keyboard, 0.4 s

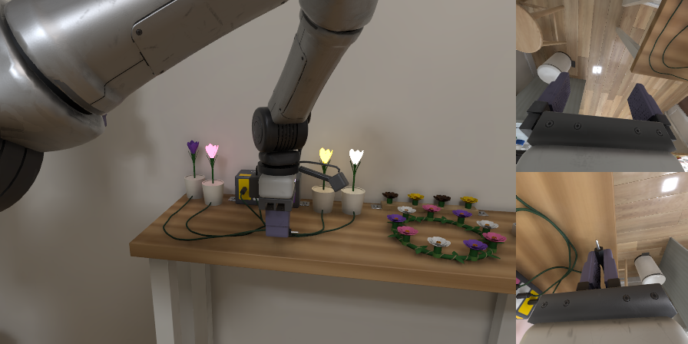R 34 268 582, 0 100 1, -16 1 -99, 10. L -357 100 704, 0 100 0, 98 0 -18, 94. Base. Camera 310, 0 28 96, 100 0 0

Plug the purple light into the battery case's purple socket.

R> d9 r21 w49 q31 x10
